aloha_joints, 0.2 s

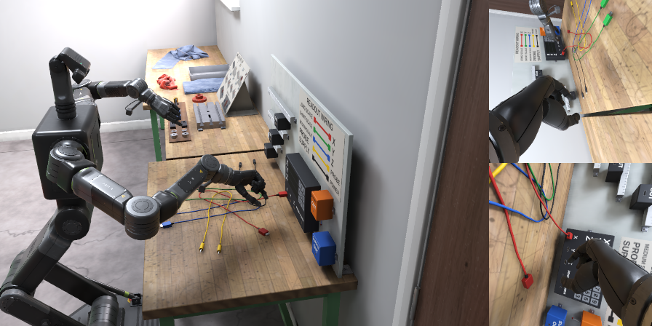R joints 72 46 -73 101 25 -58 -1, 629 -234 102, 60 -52 -61, 66 75 0, 20, tips 15 23 124, 15 71 125, 6 43 74, -10 41 66, -22 39 60. L joints 95 102 -80 140 86 -44 -43, 374 325 194, 66 24 -71, -34 94 -1, 19, tips 15 -23 124, 15 -71 125, 6 -43 74, -10 -40 66, -21 -39 60. Torso joints 293. Base. Camera 374 -1554 908, 13 89 -44, 99 -16 -3
[1.656, 1.786, -1.390, 2.438, 1.505, -0.771, -0.744, 0.19, 0.015, -0.023, 0.124, 0.015, -0.071, 0.125, 0.006, -0.043, 0.074, -0.010, -0.040, 0.066, -0.021, -0.039, 0.060, 1.262, 0.802, -1.283, 1.758, 0.441, -1.017, -0.025, 0.20, 0.015, 0.023, 0.124, 0.015, 0.071, 0.125, 0.006, 0.043, 0.074, -0.010, 0.041, 0.066, -0.022, 0.039, 0.060, 0.293, 0.000, 0.000, 0.000]

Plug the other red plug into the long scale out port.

[1.657, 1.786, -1.388, 2.438, 1.506, -0.773, -0.745, 0.20, 0.015, -0.023, 0.124, 0.015, -0.071, 0.125, 0.006, -0.043, 0.074, -0.010, -0.040, 0.066, -0.021, -0.039, 0.059, 1.259, 0.778, -1.296, 1.750, 0.357, -1.158, 0.106, 0.21, 0.015, 0.022, 0.124, 0.015, 0.071, 0.125, 0.006, 0.044, 0.074, -0.010, 0.041, 0.066, -0.021, 0.039, 0.060, 0.292, 0.000, 0.000, 0.000]
